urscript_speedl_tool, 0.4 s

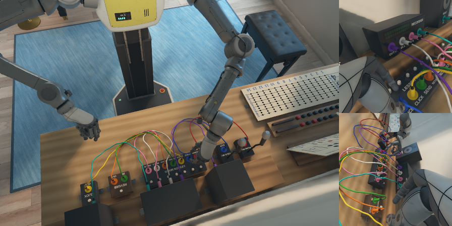R -300 824 312, 0 87 -50, 98 -9 -16, 13, tips 15 30 134, 16 71 136, 7 47 80, -11 43 72. L 142 968 281, -40 91 5, 13 0 99, 15, tips 15 -27 134, 17 -71 135, 7 -47 80, -11 -44 71. Base. Camera 1074, 3 88 47, 100 -4 0

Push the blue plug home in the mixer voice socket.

speedl(in_tool([0.000, 0.000, 0.001, 0.00, 0.00, 0.00]), a=5) # right
rq_move(222) # right
set_thumb([0.000, 0.000, 0.000]) # right
set_index([0.000, 0.000, 0.000]) # right
set_middle([0.000, 0.000, 0.000]) # right
set_ring([0.000, 0.000, 0.000]) # right
speedl(in_tool([0.058, 0.049, -0.190, 0.02, -0.18, 0.10]), a=5) # left
rq_move(222) # left
set_thumb([-0.001, -0.006, 0.000]) # left
set_index([0.000, 0.000, 0.000]) # left
set_middle([0.000, 0.000, 0.000]) # left
set_ring([0.000, 0.000, 0.000]) # left
set_base([0.000, 0.000, 0.000])
